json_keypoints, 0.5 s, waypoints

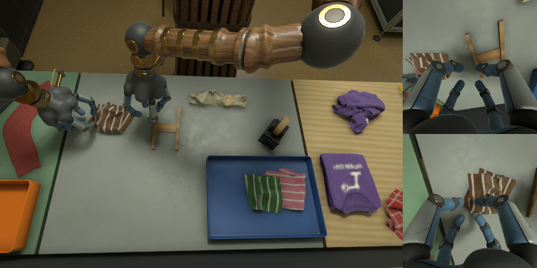R 467 -494 50, -13 25 -96, 77 63 6, 47, tips 0 -33 179, 33 0 179, 0 33 179, -33 0 179. L 456 -255 102, 20 -8 -98, -38 91 -16, 46, tips 0 33 179, 33 0 179, 0 -33 179, -33 0 179. Base. Camera 824 -112 800, -37 7 -93, 1 100 7
{"right": {"points": [483.4, -524.0, 164.8, 441.8, -515.1, 47.8, 493.2, -473.1, 51.6], "thumb": [0.0, -32.7, 178.7], "index": [32.9, 0.1, 178.8], "middle": [0.0, 33.4, 179.1], "ring": [-32.5, 0.1, 178.8]}, "left": {"points": [431.5, -245.0, 219.0, 443.2, -224.6, 96.8, 468.7, -284.9, 107.1], "thumb": [0.0, 33.2, 178.7], "index": [33.0, -0.1, 179.1], "middle": [0.3, -32.6, 178.9], "ring": [-33.0, -0.3, 178.7]}, "base": [0.0, 0.0, 0.000]}

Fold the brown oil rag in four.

{"right": {"points": [454.3, -497.2, 191.8, 434.9, -504.3, 69.1, 483.5, -460.1, 76.7], "thumb": [0.0, -32.3, 178.5], "index": [33.2, 0.0, 178.8], "middle": [-0.1, 33.5, 179.1], "ring": [-32.9, 0.1, 178.9]}, "left": {"points": [422.8, -222.0, 221.4, 440.3, -203.3, 99.6, 462.0, -265.0, 111.3], "thumb": [0.0, 33.1, 178.7], "index": [33.3, -0.3, 179.2], "middle": [0.4, -32.7, 178.9], "ring": [-32.3, -0.4, 179.5]}, "base": [-0.1, -0.2, 0.000]}
